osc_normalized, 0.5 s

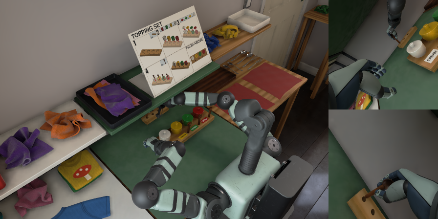R 714 -9 90, 33 9 -94, 91 22 34, 3, tips 13 30 104, 19 48 105, 4 44 105, -11 41 102. L 447 170 133, 25 -3 -97, -96 9 -26, 45, tips 13 -11 105, 18 -68 105, 3 -68 105, -10 -69 102. Base. Camera -198 677 1165, 54 -49 -69, -68 -74 -1

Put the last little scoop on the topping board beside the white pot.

[-0.286, 0.001, 0.087, 0.008, -0.044, -0.001, 1.00, 0.000, 0.000, 0.000, 0.000, 0.000, 0.000, 0.000, 0.000, 0.000, 0.000, 0.000, 0.000, 0.000, 0.000, 0.000, 0.000, 0.000, 0.000, -0.10, 0.000, 0.000, 0.000, 0.000, 0.000, 0.000, 0.000, 0.000, 0.000, 0.000, 0.000, 0.000, 0.000, 0.000, 0.000]
